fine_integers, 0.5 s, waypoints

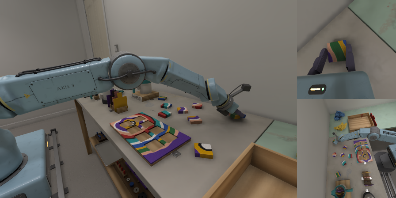R 863 -307 36, 67 -41 -61, -52 -85 -1, 49. Camera 252 -495 302, 56 77 -32, 79 -60 -6
86273,-30693,3621,25296,-7224,12407,4907

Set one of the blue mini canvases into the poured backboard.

80233,-26161,6842,23732,-9741,11577,4180
